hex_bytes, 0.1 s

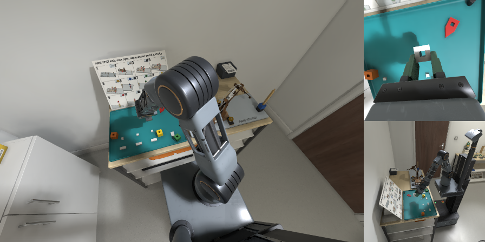R -189 586 454, -16 85 51, 95 -1 32, 29. Base. Camera 682, 0 82 57, 100 0 0

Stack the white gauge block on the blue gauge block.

81A9137187FA807818FFF800800800
